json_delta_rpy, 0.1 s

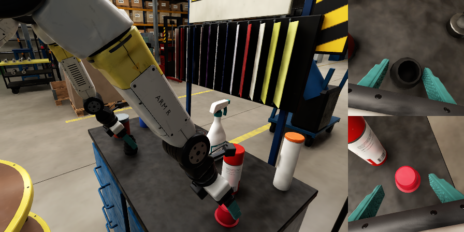R 723 -290 85, 50 -2 -87, -5 -100 0, 94. L 652 211 53, 50 2 -86, 4 -100 0, 70. Camera 389 -540 514, 52 76 -39, 82 -57 -1

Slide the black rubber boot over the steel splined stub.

{"left": {"rotation": {"roll": 0.0, "pitch": 0.2, "yaw": 0.0}, "grip": 0.61}}
